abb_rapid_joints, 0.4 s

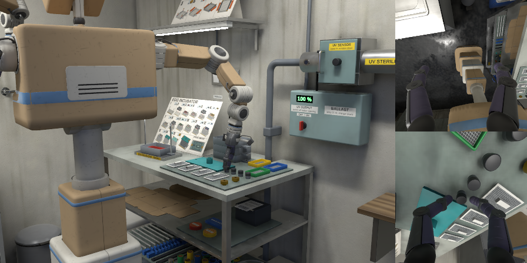R joints 106 86 119 96 55 3 -35, -55 -563 35, 16 11 -98, -56 83 0, 33, tips 0 -25 146, 0 25 146. L joints 142 1 -129 82 -60 55 -102, 430 124 398, 0 0 -100, -1 -100 0, 126, tips 0 75 146, 0 -74 147. Torso joints 638. Base. Camera -1223 432 458, 80 -58 -18, -59 -81 -1
T_ROB_R: MoveAbsJ [106.4,86.5,119.2,96.4,54.5,2.7,-35.2], vmax, fine, tool0;
T_ROB_R: g_MoveTo 33.0;
T_ROB_R: Set_thumb [0.0,-25.1,145.8];
T_ROB_R: Set_index [0.0,24.6,146.5];
T_ROB_L: MoveAbsJ [141.7,1.1,-129.4,82.2,-59.8,54.8,-102.5], vmax, fine, tool0;
T_ROB_L: g_MoveTo 126.1;
T_ROB_L: Set_thumb [0.0,74.5,146.0];
T_ROB_L: Set_index [0.0,-74.1,146.5];
Set_torso [637.7];
Set_base [0.0,0.0,0.0];

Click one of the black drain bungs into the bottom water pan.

T_ROB_R: MoveAbsJ [106.4,86.8,119.3,96.0,54.3,2.9,-35.2], vmax, fine, tool0;
T_ROB_R: g_MoveTo 28.2;
T_ROB_R: Set_thumb [0.0,-21.1,145.8];
T_ROB_R: Set_index [0.0,19.6,146.4];
